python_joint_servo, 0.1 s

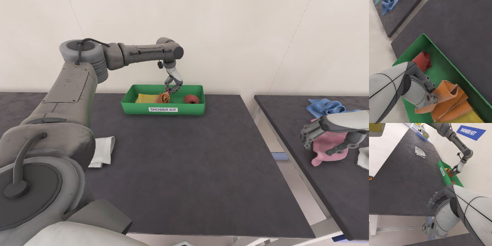R joints 82 75 -68 114 123 -59 -37, 568 -200 147, 1 0 -100, 3 100 0, 40, tips 14 23 134, 25 79 135, 6 79 135, -11 80 131. L joints 85 67 -83 75 101 -74 -41, 715 460 98, -11 49 -87, -42 76 49, 4, tips 16 -34 135, 25 -52 135, 8 -55 137, -12 -52 132. Torso joints 587. Base. Head 29 41. Camera 130 40 493, 66 36 -66, 48 -88 0
right.servo_j([1.427, 1.316, -1.191, 1.996, 2.138, -1.036, -0.643])
right.gripper.move(0.040)
right.move_thumb(0.014, 0.023, 0.134)
right.move_index(0.025, 0.079, 0.135)
right.move_middle(0.006, 0.079, 0.135)
right.move_ring(-0.011, 0.080, 0.131)
left.servo_j([1.482, 1.172, -1.451, 1.317, 1.763, -1.292, -0.709])
left.gripper.move(0.004)
left.move_thumb(0.016, -0.034, 0.135)
left.move_index(0.025, -0.052, 0.135)
left.move_middle(0.008, -0.055, 0.137)
left.move_ring(-0.012, -0.052, 0.132)
torso.move(0.587)
base.move(0.000, 0.000, 0.000)
head.move(0.498, 0.722)

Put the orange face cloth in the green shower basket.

right.move_thumb(0.014, 0.022, 0.134)
right.move_index(0.024, 0.080, 0.135)
left.servo_j([1.479, 1.172, -1.449, 1.321, 1.763, -1.286, -0.707])
left.gripper.move(0.000)
left.move_thumb(0.023, -0.081, 0.112)
left.move_index(0.018, -0.028, 0.121)
left.move_middle(0.005, -0.038, 0.127)
